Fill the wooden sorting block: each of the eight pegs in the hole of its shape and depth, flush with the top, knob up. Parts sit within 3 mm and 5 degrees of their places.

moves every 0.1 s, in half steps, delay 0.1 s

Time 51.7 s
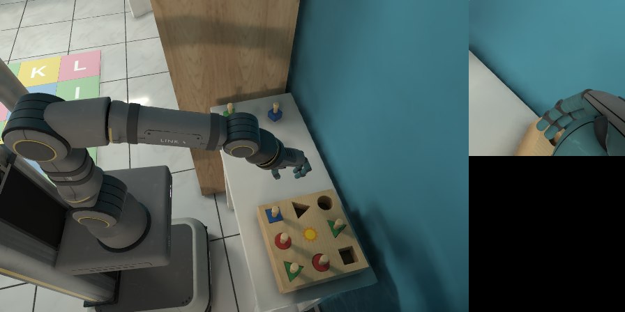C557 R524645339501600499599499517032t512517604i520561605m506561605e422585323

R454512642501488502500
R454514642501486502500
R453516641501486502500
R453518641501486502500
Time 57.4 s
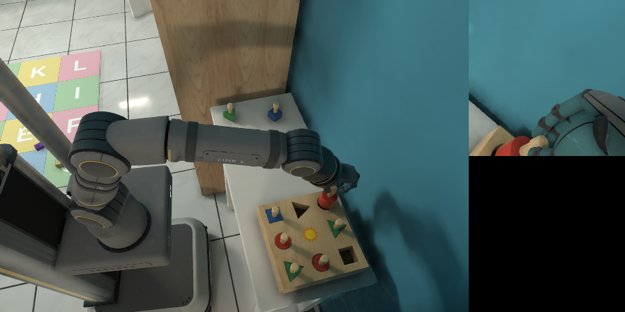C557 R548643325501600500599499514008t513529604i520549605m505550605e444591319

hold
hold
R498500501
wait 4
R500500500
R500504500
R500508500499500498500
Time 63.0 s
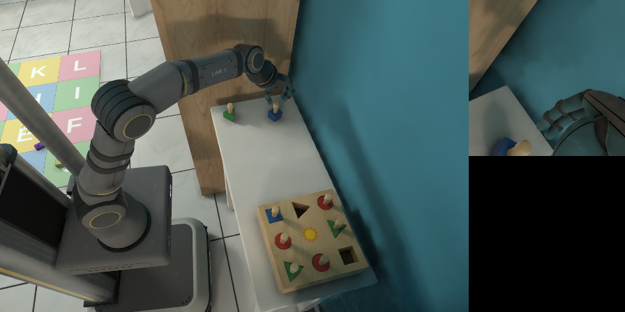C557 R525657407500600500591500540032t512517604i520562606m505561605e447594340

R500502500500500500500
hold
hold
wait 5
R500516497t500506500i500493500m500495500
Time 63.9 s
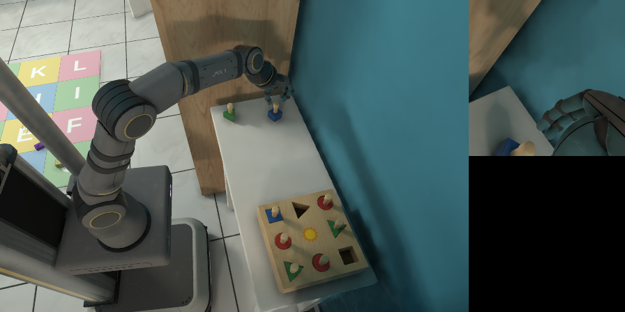C557 R525657407500600500591500541032t512517604i520562606m505561605e447594340

R500534497t500512500i500488500m500489500
R500538497t500512500i500488499m500488500
R500528497t500503499i500497499m500499499
R500514497t501507498i499496499m500497499
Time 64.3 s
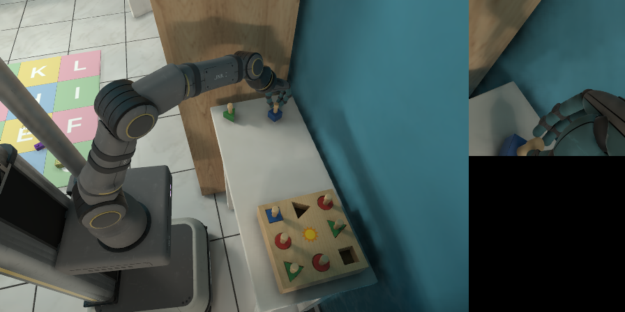C557 R525662407500600500591500541012t512527605i520551605m505551605e447595341

Rt501510497i499495499m500496498
hold
Rt501506499m500497499
hold
Rt500506498
Rt500508497m500497499
Rt501509497i499495498m500496499
R504494495
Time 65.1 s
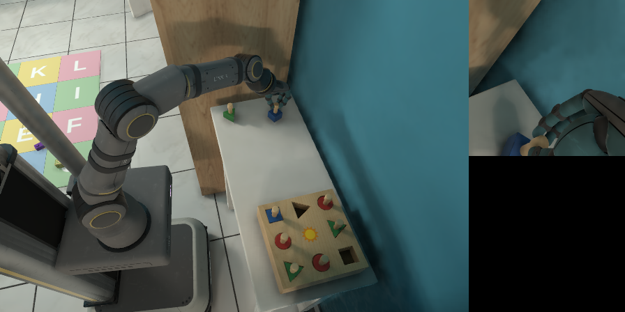C557 R525663407500600500591500541009t513529604i520550605m505551605e448595341

R503480488500502500500
R511464464499504498500t500507498i499496499m499497499
R518452431499508498500t500505499
R527450400500512500500
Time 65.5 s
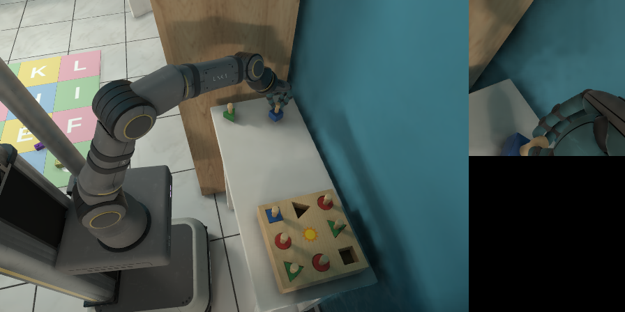C557 R526661405500600500592500540009t513529604i520550605m505551605e447594340

R531452379500512500500t501506498
R532454370500512500500t501508498m500496499
R534456366500512500500
R534456366500514500500
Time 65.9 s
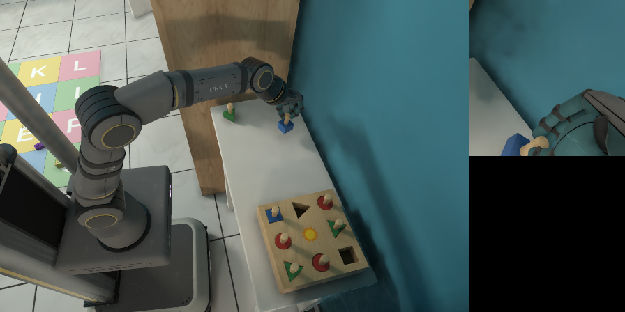C557 R531652385500600500594500533009t513529604i519550605m505551605e443591333

R534456366500514500500
R534458366498514501500t501508497i500495498m500496498
R536458365500514500500
R536458365500514500500
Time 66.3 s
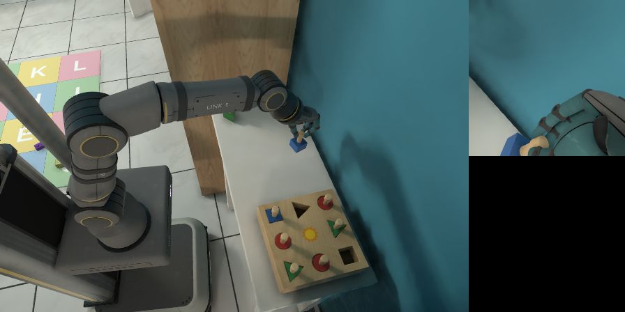C557 R537645364500600500597500526009t513529604i520549605m505551605e439589327

R536458365500512500500
R534462366498512501500t500507498i499497499
R536464365498514501500
R536468365500514500500t501508498
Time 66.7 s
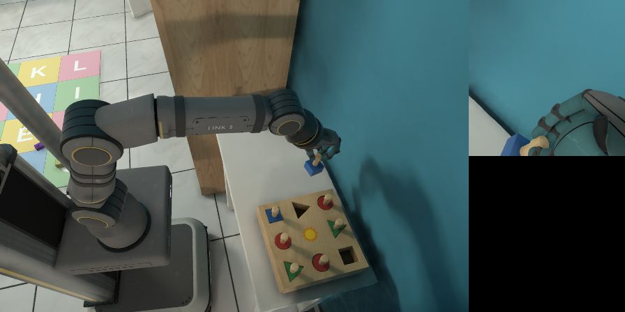C557 R543639342500600500598500519008t512529604i520549605m505551605e440589323

R536472362500514500500t501507498
R535478361500514500500
R535486361500512500500
R535500364500512500500t501509498i499496499
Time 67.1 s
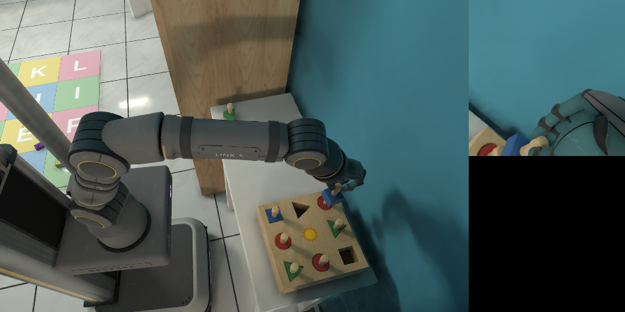C557 R549634320500600500599500511009t512529604i520549605m505551605e444591319

R536518368499512498500t501509497m500495498
R530538384499514498500t501510497i499495499
R522556413499514498500t501511496i499494498m500494497
R515560446500512500500
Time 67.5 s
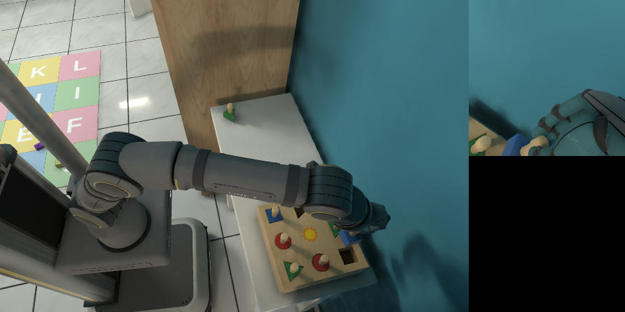C557 R554637299500600500600500504008t513530604i520549605m505551605e451595312

R507552472500510500500
R503536488t501508498i499496499m500495498
Rt500507498i499497499m500496498
hold
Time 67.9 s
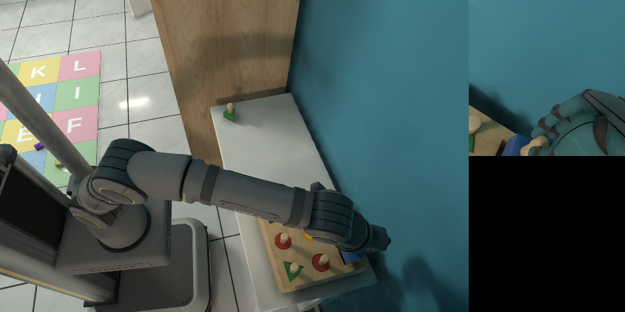C557 R556646294500600500600500499008t513529604i520548605m505551605e453597310

hold
Rt501507498
hold
hold
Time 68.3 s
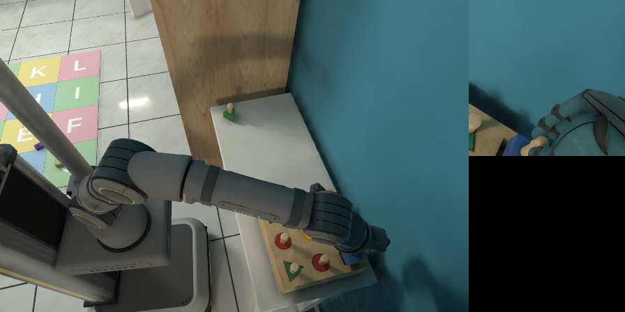C557 R556646294500600500600500499008t512529604i520549605m505551605e454597310

hold
hold
R500500503
hold
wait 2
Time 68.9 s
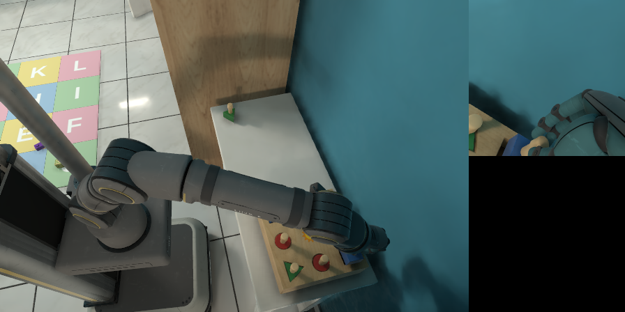C557 R556646294500600500600500499008t512529604i520549605m505551605e453597310

hold
R500500500503500500500
R500502500507498500500
R502506499507496500500
R500510497
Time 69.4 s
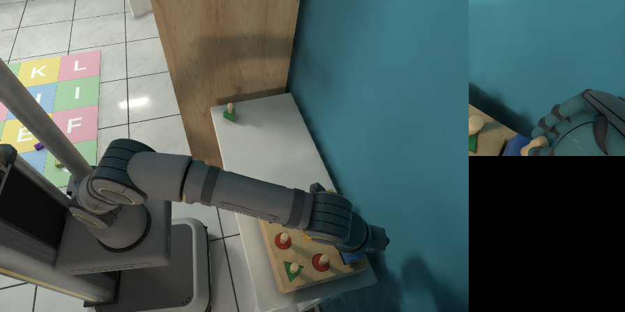C557 R556646295500600502600500500008t512529604i520549605m505551605e453597310

R499512498
R500514500503500500500
R500516500
R500516500
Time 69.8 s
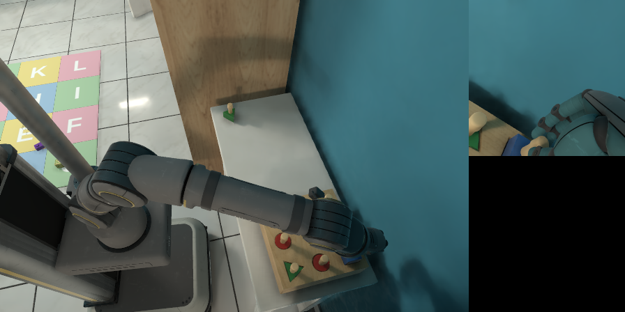C557 R556648295500600503600500501008t512529604i520549605m505551605e454597309

R500516500500500500500
R500514500
R500514500e498502491
R500514500
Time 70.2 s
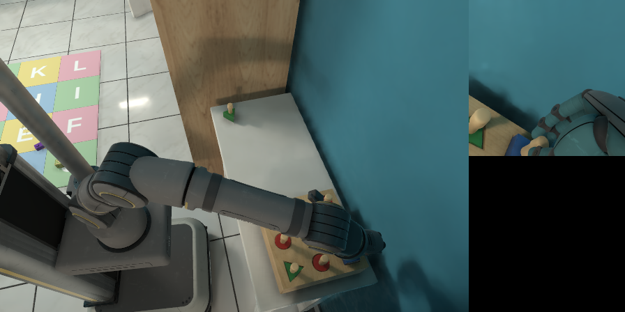C557 R556651295500600504600500501008t512529604i520549605m505551605e454598309

R500514497
R500514500
R500512500
R500508500
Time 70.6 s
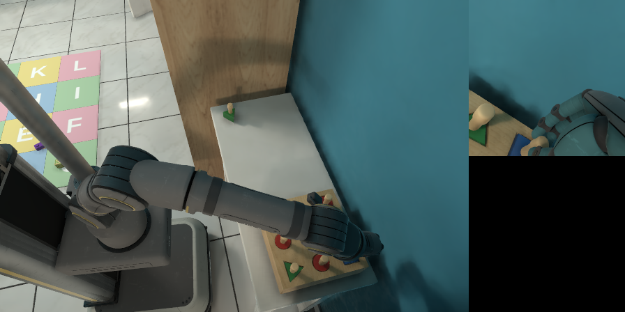C557 R556653295500600504600500501008t512529604i520549605m505551605e454598308

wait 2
R500500500t501505498i499497499m500497499
Rt500502500i500499500m500499500
R502496499t500499500i500501500m500501500
R500492500t500499500i500502500m500502500
R500476500500498500500t500498500i500502500m500502500
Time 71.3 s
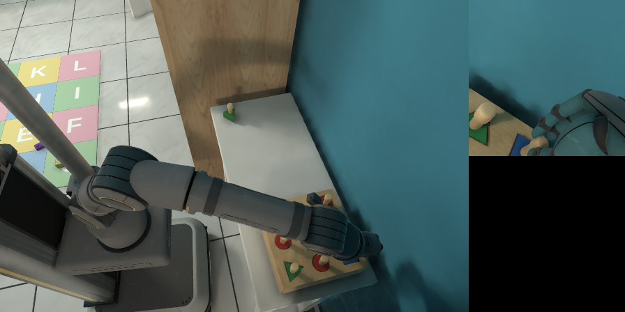C557 R556654295500600504600500501011t512528604i520549605m505552605e454598308

R494462509500496500500t500498500i500503500m500503500
R477456540500490500500t500494500i500508500m500506500
R456462578499486498500t500491500i500510500m500509500
R439474609499482498500m500506500
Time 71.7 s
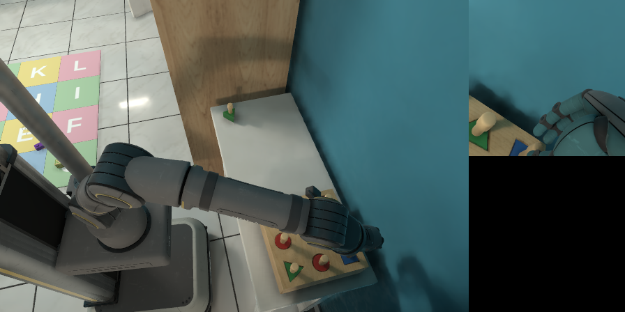C557 R554648298500600504600500504019t512524604i520555605m505557605e452597309

R430486623499482498500i500505500
R426496628498480501500
R425500629498480501500
R425504629498480501500
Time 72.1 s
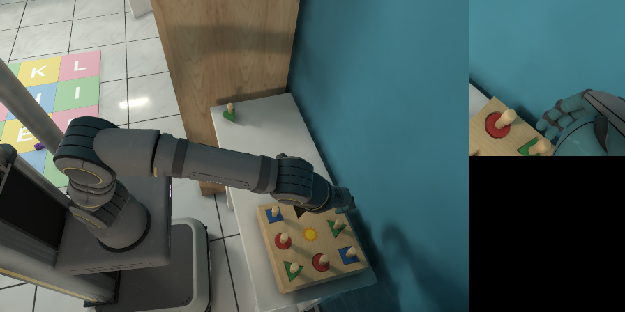C557 R544646315501600503599499512031t512518604i520561605m505561605e441590315

R425504629500482500500t501499500
R426506631501482502500
R426506631501482502500m501501500
R425508629498480501500
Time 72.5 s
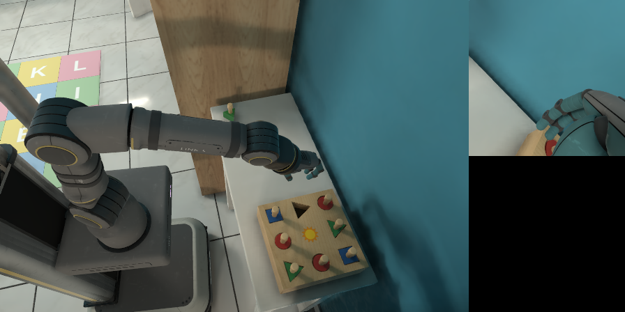C557 R532647336501600502597499523032t513517604i520562605m505561605e430586322

R425508629498480501500
R426508628498480501500
R426508628500480500500
R426510628500480500500
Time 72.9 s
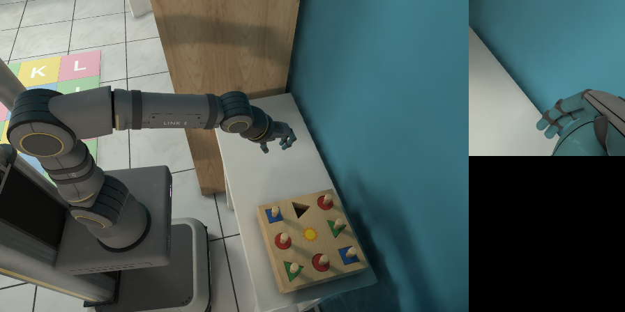C557 R518648360500600501594500535032t513517604i520562605m506562605e421585325

R425510629500480500500
R425512629500482500500
R428512630500482500500
R428514630500482500500
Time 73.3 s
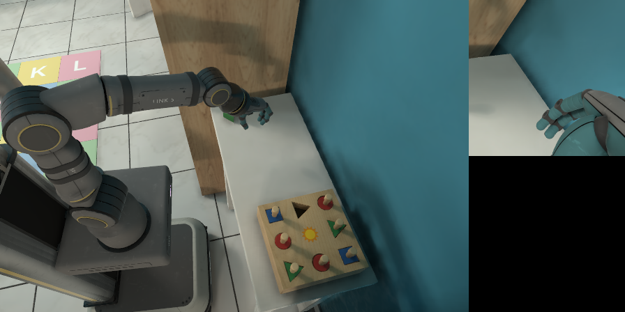C557 R505650381500600501590499544032t513517604i520562605m506562605e417585327

R430516626500480500500
R436520614500480500500
R445524594500480500500
R463528563500484500500
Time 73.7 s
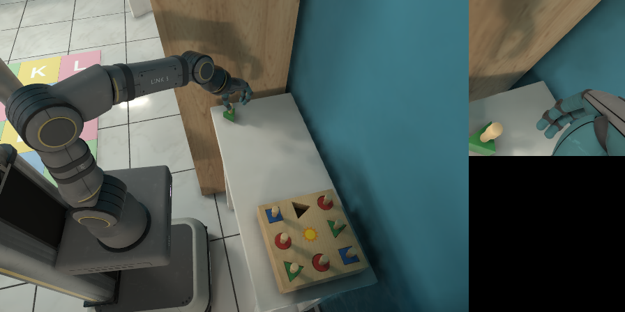C557 R494653400500600500584500554032t513517604i520562605m506562605e420585329

R479526536501488502500
R491520514
hold
hold
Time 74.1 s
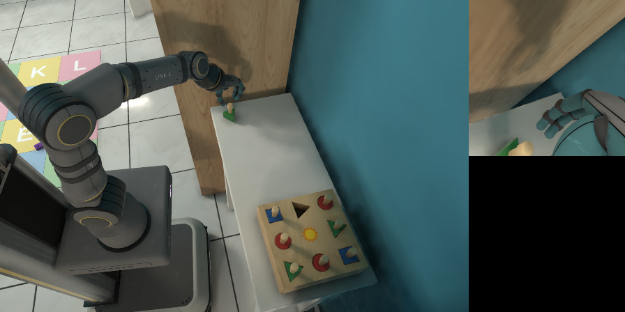C557 R490657407500600500581500559032t513517604i520562605m506562605e425586329

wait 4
R503498498
hold
hold
R503500498
hold
hold
R502518499499500498500t500505500i500494500m500495500
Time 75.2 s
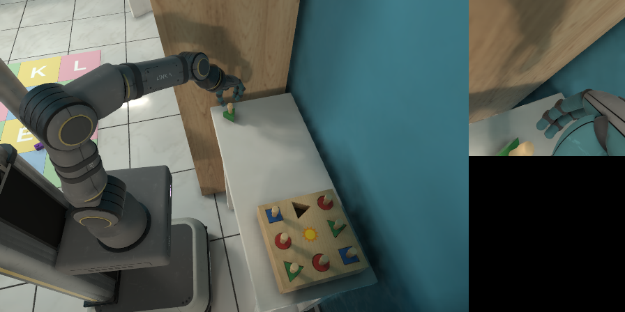C557 R490657407500600500581500559032t513517604i520562605m506562605e426586329

R499534498t500511500i500489500m500489500
R499538498t500511500i500488500m500488500
R499528498t500509500i500494500m500493500
R502516499t500503500i500495500m500495500
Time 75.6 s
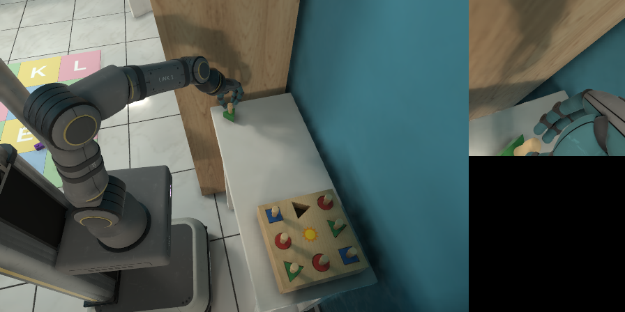C557 R490661407500600500581500559016t513525604i520553606m506553605e427586330

Rt500499500i499498500m500499500
Rt500504499i499496499m499498499
Rt501510497i499495498m499496498
Rt501512496i499494498
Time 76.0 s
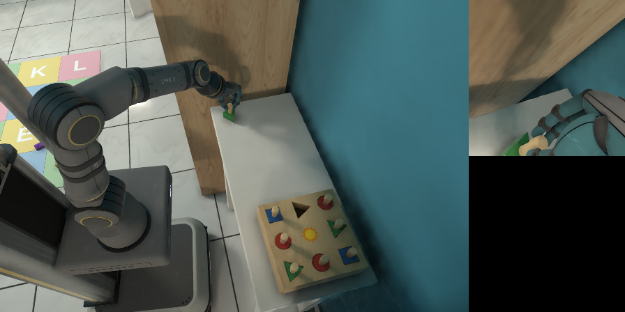C557 R490663407501600500581500559011t513526605i520550606m506550605e429586330

Rm500496498
Rt501512496i499493498m500495498
hold
R502492493500502500500
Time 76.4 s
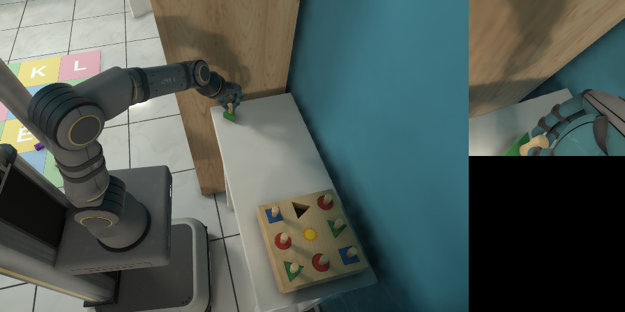C557 R490663407500600500581500559009t513529604i520549606m505549605e429586330

R508480484500504500500
R521468459500512500500
R538462424500518500500
R552460393500526500500
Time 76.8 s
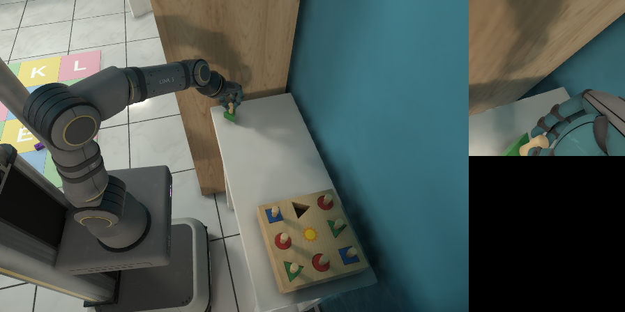C557 R491661405501600500582500557008t513529604i521549606m505549605e426586329

R560460377500528500500
R564462369500530500500
R564462366500530500500
R564462366500530500500
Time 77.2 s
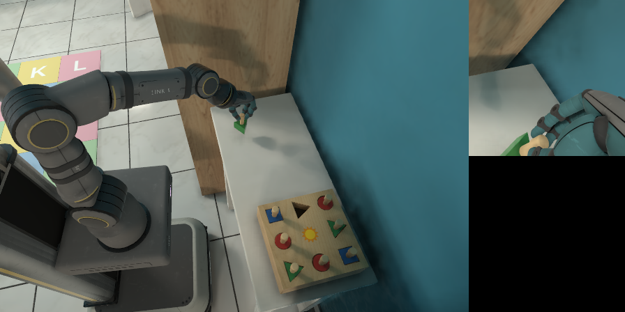C557 R499655389501600500588500547008t513529604i521549606m505549605e418585328

R564462366500530500500
R564464366500530500500
R565466363500530500500
R565468363500530500500
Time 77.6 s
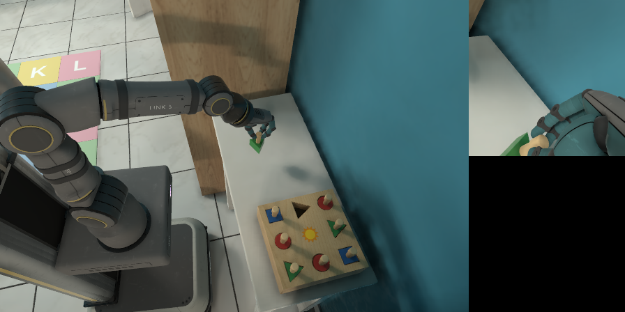C557 R510649368500600500595500531008t513529604i521549606m505549605e415585327

R565470363497530500500
R566474365497530500500
R568480364499530498500i498493497
R564490372500530500500
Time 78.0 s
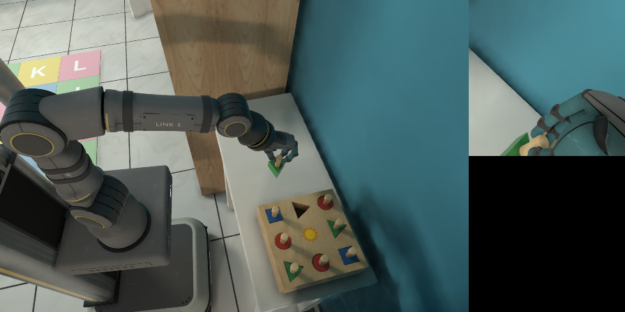C557 R522644344500600500599500513008t513529604i521549606m505549605e420585325

R554504386500530500500
R542514413500526500500
R526522445499520498500
R514522472499514498500
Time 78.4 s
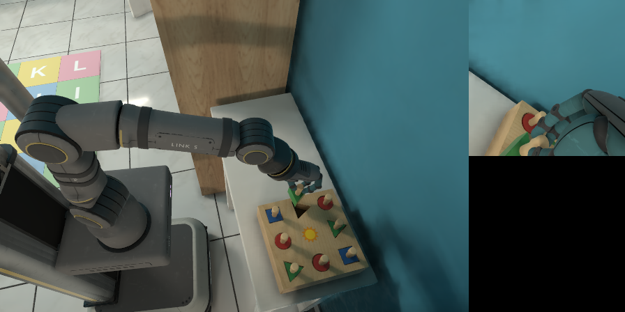C557 R530643326500600500600500498008t512529604i521548605m505549605e427585322

hold
R500508497
hold
hold
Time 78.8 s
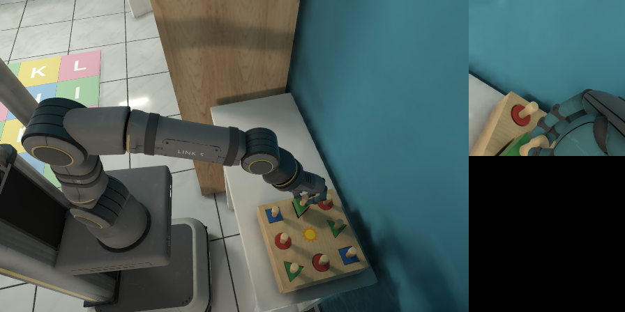C557 R533646321501600500600499490008t512529604i521548605m505549605e429586322

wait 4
R500500500
hold
hold
R500502500
R501504502499502498500t503511496
R501508502
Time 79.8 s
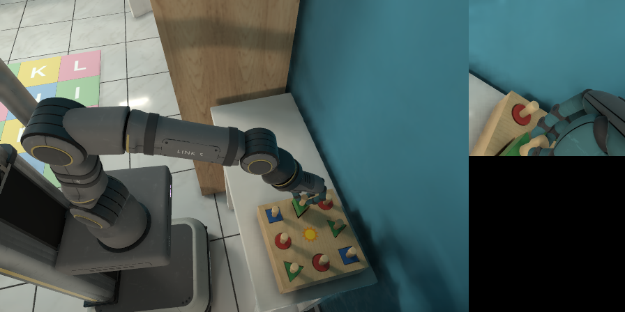C557 R533646322501600499600499490008t513529604i521548605m505549605e429586322

R501512502
R500514500t501509498m500496499
R500516500t501507498i498494498m500497499
R500514500
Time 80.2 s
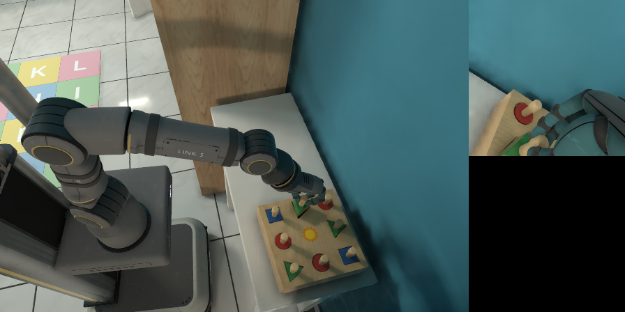C557 R533648322502600499599498490008t513528604i521549605m505549605e429586322

R500514500t501508498
R500514500
R500516500
R502516499
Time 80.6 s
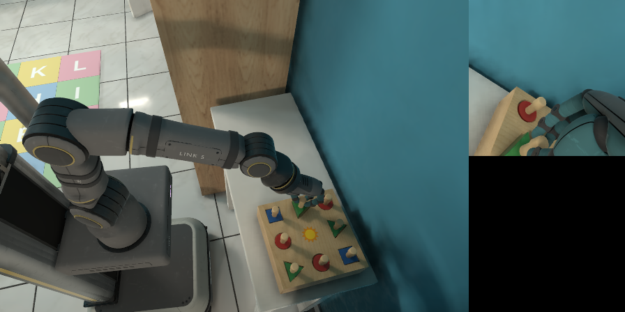C557 R533651322501600499599498490009t513528604i520549605m505549605e429586322

R502516499
R502514499
R500514500
R500512500
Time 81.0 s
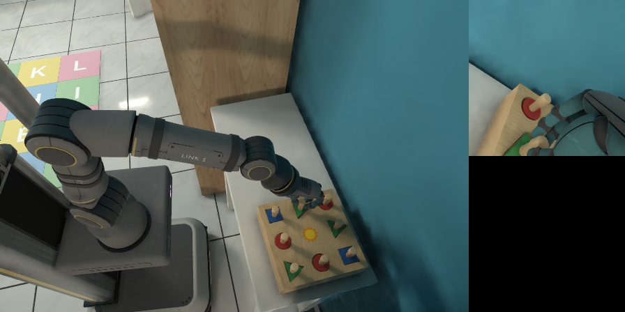C557 R533653322501600499599498490009t513528604i520549605m505549605e430586321

hold
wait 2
Rt501504499i499497499m500499499
R500500500t500499500i500499500m500499500
R502496499i500501500m500501500
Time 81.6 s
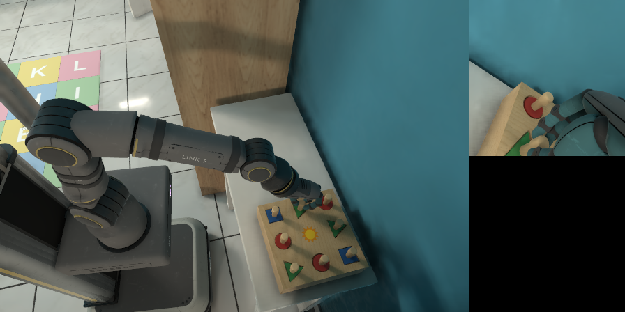C557 R533654322502600499599498490009t513528604i520549605m505549605e430586321

R502492499t500498500i500502500m500502500
R502478499t500498500i500503500m500503500
R499460498t500497500i500503500m500503500
R493426498t500492500i500509500m500508500
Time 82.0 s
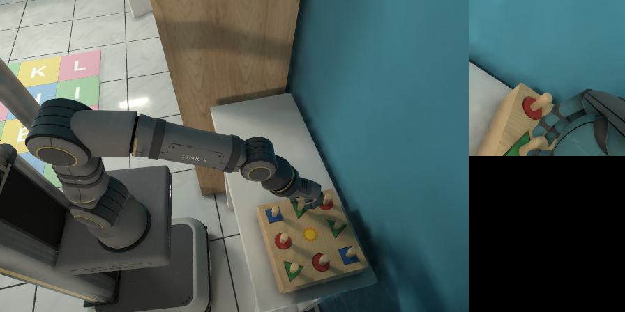C557 R533653322501600499599499490013t513525605i520551605m505551605e430586321

R482396499t500488500i500514500m500513500
R462380499t500485500i500517500m500517500
R441382502
R426402501m500507500
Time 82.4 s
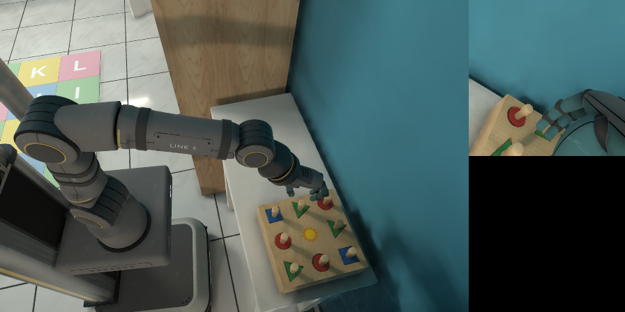C557 R530639322502600499599498490037t512515605i520564606m505564605e425585323

R423426501e426500528
R437452500
R456472501
R476486501
